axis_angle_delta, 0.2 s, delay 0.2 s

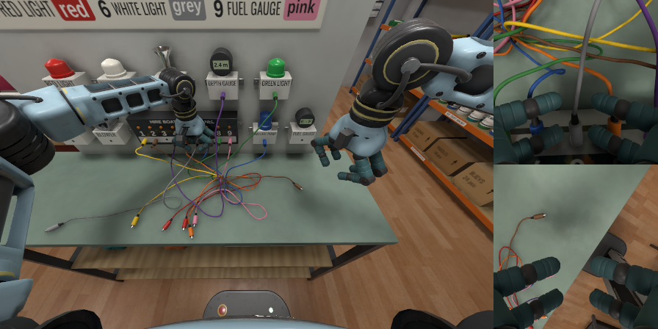R 366 -201 220, -1 -2 -100, -87 -50 1, 25, tips 19 -21 109, 19 21 109, -19 21 109, -19 -20 109. L 561 173 107, 4 0 -100, 6 100 0, 24, tips 19 21 109, 19 -20 109, -19 -20 109, -19 20 109. Base. Head 0 48. Camera 132 -1 502, 67 0 -74, 0 -100 0

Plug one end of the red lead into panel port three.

right position: -1.2 13.3 -0.1; rotation: 0.03 0.00 1.00 30.2; gripper: 2.6; thumb: 0.0 -0.1 0.0; index: 0.0 0.0 0.0; middle: 0.0 0.0 0.0; ring: 0.0 0.0 0.0
left position: -3.1 0.6 5.5; rotation: 0.01 0.12 -0.99 4.9; gripper: 2.6; thumb: 0.0 0.1 0.0; index: 0.0 -0.1 0.0; middle: 0.0 -0.2 0.1; ring: 0.0 0.1 0.1
base: 0.0 0.0 0.0
head: -0.1 -0.1
